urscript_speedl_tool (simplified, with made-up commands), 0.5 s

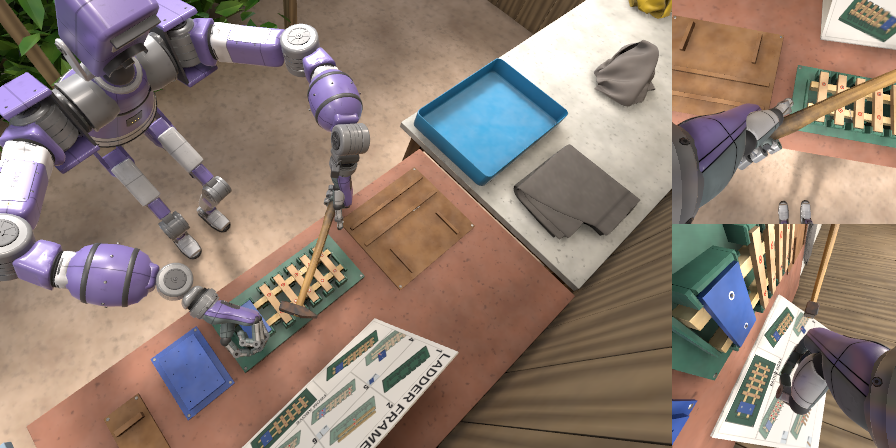R -112 858 88, 28 41 -87, 95 0 31, 0, tips 18 41 106, 19 52 108, 6 44 67, -10 41 59. L 19 886 459, -70 70 -12, -71 -65 28, 0, tips 64 -97 78, 22 -38 63, 5 -41 52, -12 -41 47. Base. Camera 1770, 7 90 42, 100 -8 0

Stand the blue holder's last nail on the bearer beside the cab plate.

right: speedl(in_tool([0.049, 0.058, -0.068, -0.28, -0.24, -0.04]), a=5)
right: rq_move(255)
right: set_thumb([0.000, 0.000, 0.000])
right: set_index([0.000, 0.000, 0.000])
right: set_middle([0.000, 0.000, -0.002])
right: set_ring([0.000, 0.000, 0.000])
left: speedl(in_tool([-0.004, -0.033, -0.004, 0.04, -0.03, -0.04]), a=5)
left: rq_move(255)
left: set_thumb([0.000, 0.000, 0.000])
left: set_index([0.000, 0.000, 0.000])
left: set_middle([0.000, 0.000, 0.000])
left: set_ring([0.000, 0.000, 0.000])
set_base([0.000, 0.000, 0.000])
